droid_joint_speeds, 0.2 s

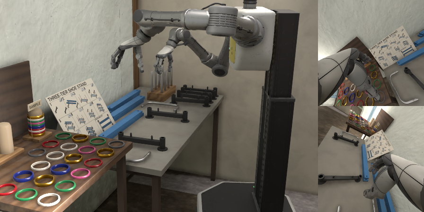R joints 5 38 9 135 62 -96 -10, 475 -337 271, 0 1 -100, 73 68 1, 61, tips 12 12 134, 25 89 136, 7 90 135, -11 44 71. L joints 72 90 -67 109 -97 50 -151, 595 321 434, 7 -2 -100, -97 25 -7, 104, tips 9 10 133, 25 -112 135, 6 -113 135, -11 -113 131. Torso joints 741. Base. Camera 356 2009 809, 6 -95 -31, -100 -7 0

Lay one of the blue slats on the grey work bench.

[0.45, 0.30, -0.15, 0.10, -0.06, -0.11, 0.92, 0.41, 0.000, 0.000, 0.000, 0.000, 0.000, 0.000, 0.000, 0.000, 0.000, 0.000, 0.000, 0.000, 0.00, 0.00, 0.00, 0.00, -0.01, 0.00, 0.01, 0.00, 0.000, 0.000, 0.000, 0.000, 0.000, 0.000, 0.000, 0.000, 0.000, 0.000, 0.000, 0.000, 0.003, 0.000, 0.000, 0.00]
